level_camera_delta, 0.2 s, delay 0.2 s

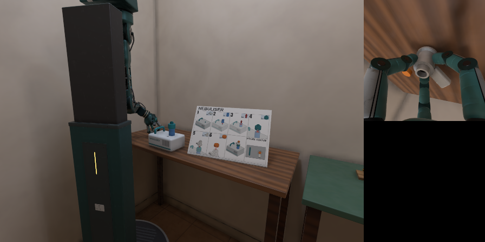R -202 351 1329, 22 90 38, -98 19 10, 27, tips 0 -21 151, 20 12 151, -18 10 151. Base. Camera 392, 0 20 98, 100 -1 0

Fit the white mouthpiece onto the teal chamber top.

R501497504523564507485t500530482i463479472m537479470 B500500500
